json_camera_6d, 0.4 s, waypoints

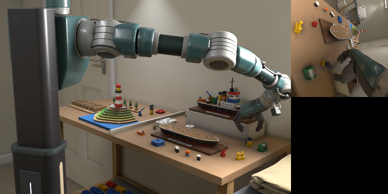R 404 121 1371, 16 77 61, -95 -5 31, 44, tips 15 17 124, 24 76 125, 6 76 125, -10 40 66, -21 40 59. Base. Camera 1279, 0 -98 -21
{"arm": {"position": [0.404, 0.121, 1.371], "rotation": [-0.274, 0.631, -0.726, -0.949, -0.054, 0.312], "gripper": 0.044, "thumb": [0.015, 0.017, 0.124], "index": [0.024, 0.076, 0.125], "middle": [0.006, 0.076, 0.125], "ring": [-0.010, 0.040, 0.066], "little": [-0.021, 0.040, 0.059]}, "base": [0.000, 0.000, 0.000]}

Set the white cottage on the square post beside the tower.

{"arm": {"position": [0.403, 0.150, 1.381], "rotation": [-0.271, 0.627, -0.731, -0.948, -0.043, 0.314], "gripper": 0.032, "thumb": [0.015, 0.024, 0.124], "index": [0.024, 0.070, 0.125], "middle": [0.006, 0.069, 0.125], "ring": [-0.010, 0.040, 0.066], "little": [-0.021, 0.040, 0.059]}, "base": [0.000, 0.000, 0.000]}
